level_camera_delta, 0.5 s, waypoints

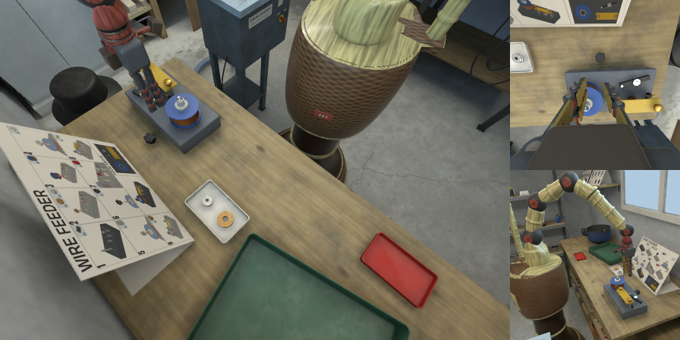R -272 503 457, -2 100 -1, -72 -1 70, 34. Camera 1438, 2 90 44, 100 -2 0

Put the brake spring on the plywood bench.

R565490528500500499500
